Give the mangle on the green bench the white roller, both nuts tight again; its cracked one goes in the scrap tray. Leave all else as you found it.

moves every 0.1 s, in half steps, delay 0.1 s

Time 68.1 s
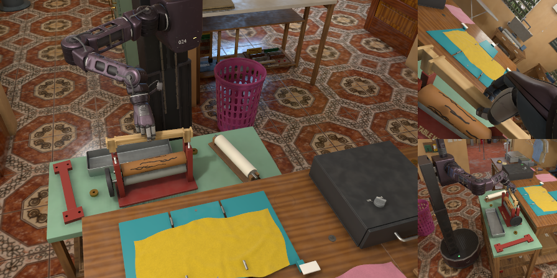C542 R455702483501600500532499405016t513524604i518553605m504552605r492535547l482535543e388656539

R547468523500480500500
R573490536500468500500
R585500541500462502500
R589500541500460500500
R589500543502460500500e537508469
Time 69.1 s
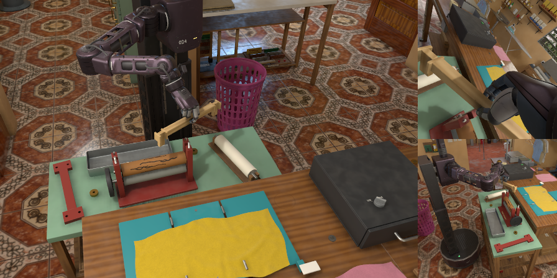C542 R492698501501600501580500440016t512524604i518553605m504552605r492536547l482535543e407659526

R587504543500460500500
R587514543500460500500
R587526543500460498500
R585542545500462498500
R585556543500462500500
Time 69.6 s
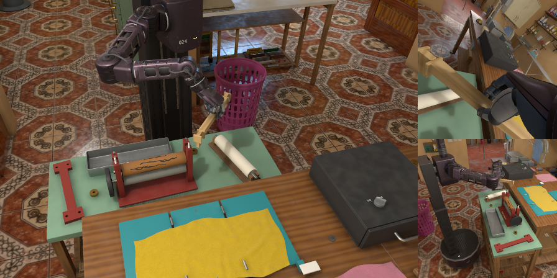C542 R514704512501600501596500470016t512524604i518553605m504552605r492536547l482535543e424664520

R583566540500464500500e572534492
R581572540500464500500e576532496
R579572540500464498500
R579572542500464498500
R581570540500464498500
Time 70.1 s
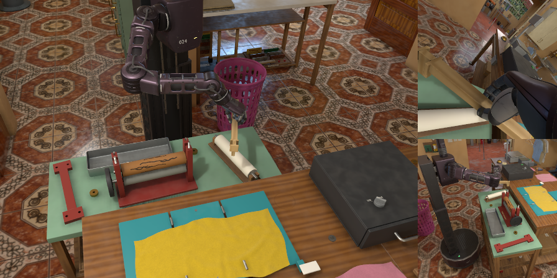C542 R534722522500600502600500502016t512524604i518553605m504552605r492536547l482535543e444673519

R579570540498462500500
R575574538498464500500
R569580536500468498500
R557584530500474498500
R545588523498480500500
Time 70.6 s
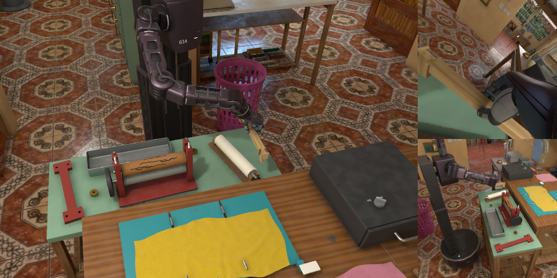C542 R552741530500600502595499531016t512524604i518553605m504552605r492536547l482535543e466684527

R530580517498488500500t502531487m500484492
R514562508
R502536502
hold
R500502502
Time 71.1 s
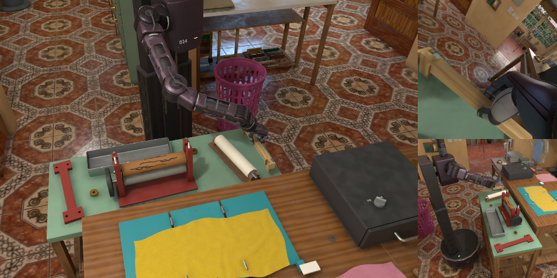C542 R555755532500600501593499536016t511524604i517552605m502552605r492536547l482535543e473691534

hold
Rt502531486i500484494
hold
hold
hold
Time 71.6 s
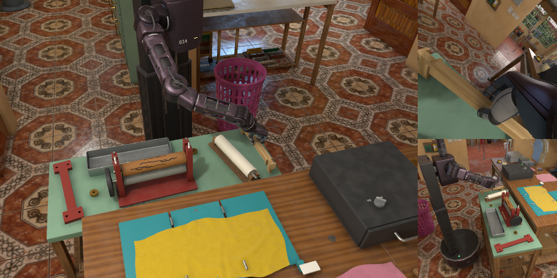C542 R556755532500600501593499536016t511524604i519552605m502552605r492536547l482535543e473692534

R498498504
hold
hold
hold
R500504502506498500500
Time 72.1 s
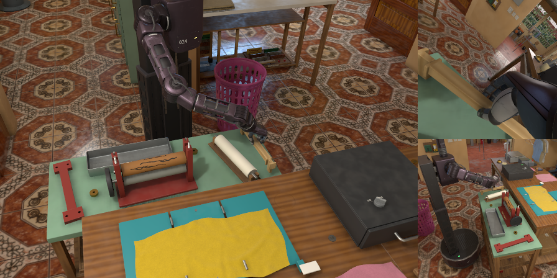C542 R555755532500600501594499535016t511524604i519552605m502552605r492536547l482535543e472692534

R500510502510498500500
R500514504510498500500
R500514504504500500500t501524491i499488496m503486493
Rt500509498i500496499m501496498
Rt500499500i500501500m499501500
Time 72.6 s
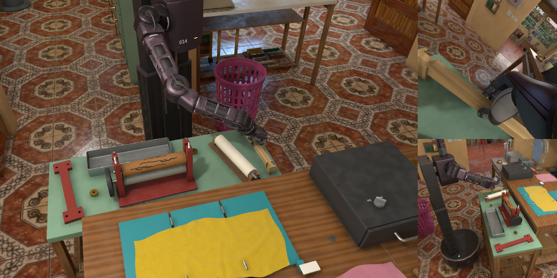C542 R555758533500600507593498536017t510523604i519552605m504553605r492536547l482535543e474694536

Rt500497500i499504500m498503500
Rt500496500i499505500m499505500
Rt502491500i500511500m500511500r500500503l501498502
Rt502493500i501508500m502509500r500499503l500499502
R500500502t502496500m503505500r500500505l500499504
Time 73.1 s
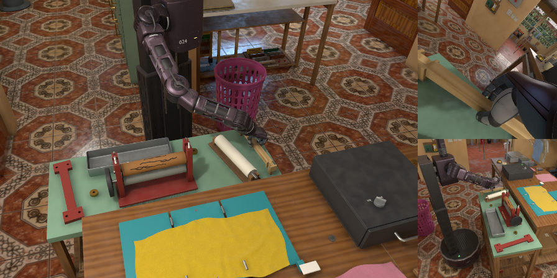C542 R555758533500600507593498536035t511515604i519562605m502563606r492535549l482534544e474694536

Rt501500500r500500503l500499502
Rr500500503l501498503
Rm501500500l501499503
Rr500500502l500500503
Rl500500501
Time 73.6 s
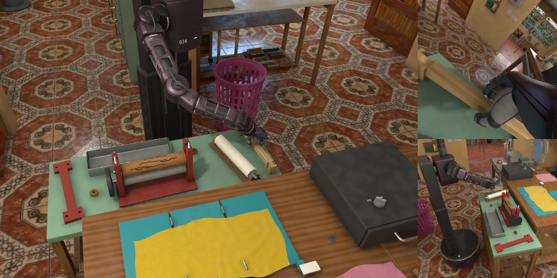C542 R555758533500600507593498536036t512515604i520563605m505564606r492535554l482533549e474694536

Rr500500501l500500501
Rr500499501
hold
R500490502
R500476502
R500462502r500500501e491476480
R500452502
R484446494500508500500t500488500i500512500m500512500
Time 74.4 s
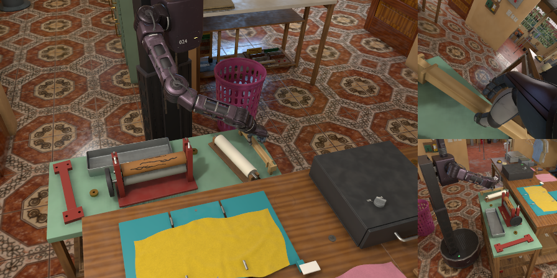C542 R555753533500600507593498536036t512515604i520563605m505564606r492534555l482533550e472690533

R457442481500520502500i500513500
R429440468500532502500
R417436464498536500500
R413436463498538500500
R415434463500540502500
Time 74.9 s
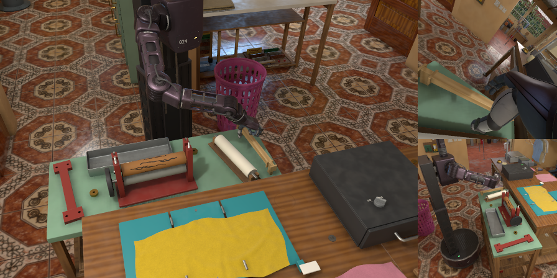C542 R541738526501600505599498516060t512503604i520576605m505575606r492534556l482533550e451681523

R415434463500540502500
R417434462500540502500e408456489
R415436461500540502500
R415436461500540502500
R415438463500538502500
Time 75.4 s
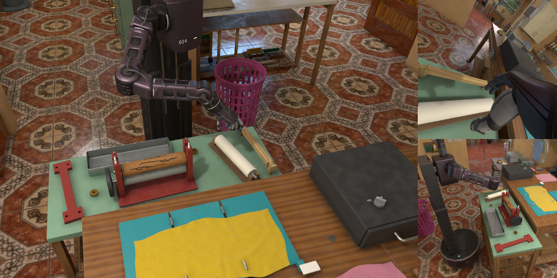C542 R520722515502600504598499481061t512503604i520576605m505576606r492534556l482533550e428671520

R415438461500538502500
R413446461498540502500
R415460461498540502500
R417474462500538502500
R417486462500538502500
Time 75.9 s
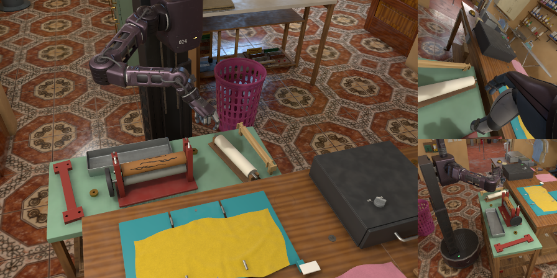C542 R498709505502600502586499449061t512503604i520576605m505576606r492534556l482533550e409664525

R417492462498538504500
R417496464498540504500
R417500464500540502500
R415500461498540502500
R415500459498538502500
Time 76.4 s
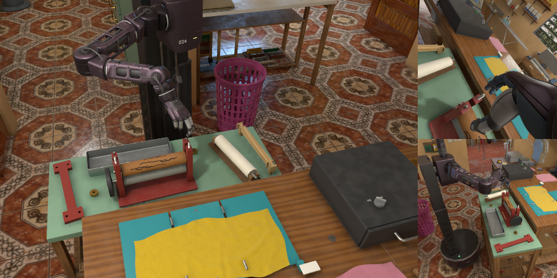C542 R477708494501600502564500423061t512503604i520576605m505576606r492534556l482533550e396660533

R417500462498538502500
R419500462498538502500
R421498464498538502500
R439518472500530502500
R470552487
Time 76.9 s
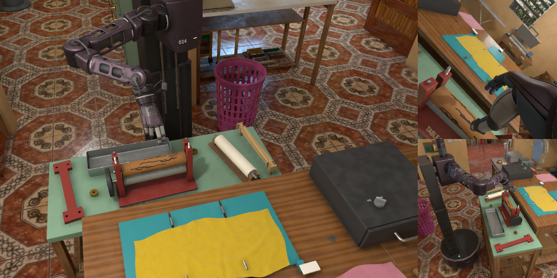C542 R456708484500600500535500406061t512503604i520576605m505576606r492534556l482533550e388657539

R494574498
R502572502
R502550502
hold
hold
